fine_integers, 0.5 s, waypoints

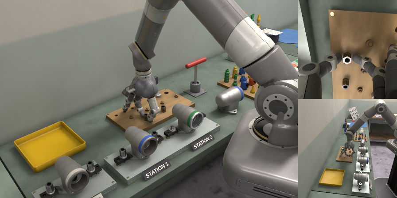R 562 -195 862, 0 0 -100, 92 -40 0, 24, tips 0 -25 176, 30 103 173, 0 22 178, -30 100 174. Camera 28 748 1567, 42 -76 -50, -89 -46 -5
56181,-19497,86192,-26288,-17198,14,2397,0,-2510,17584,3034,10331,17329,0,2217,17793,-3034,10031,17421

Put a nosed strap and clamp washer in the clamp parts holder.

56108,-19468,88215,-26287,-17200,15,3944,0,-3265,17585,3034,12388,15745,0,3004,17793,-3034,12348,15773
